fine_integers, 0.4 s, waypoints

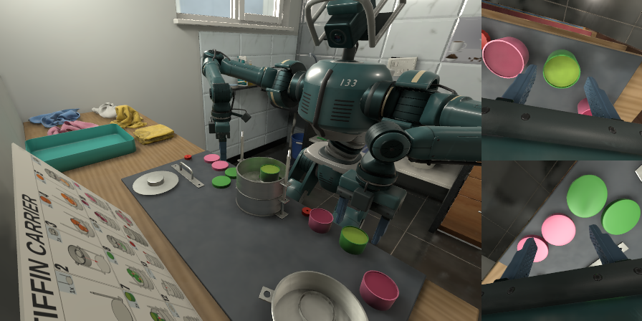R 369 -227 76, 0 0 -100, 56 83 0, 77. L 365 261 67, 0 0 -100, -1 100 0, 71. Base. Camera 815 368 433, -59 -66 -47, -75 66 1
36895,-22746,7607,-9251,-29988,-51,7718,36456,26127,6719,148,-31380,3,7063,0,0,0

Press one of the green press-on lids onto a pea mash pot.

36854,-22736,7600,-9223,-30039,-37,7718,36445,26111,4114,230,-31391,-40,4863,-9,15,-1
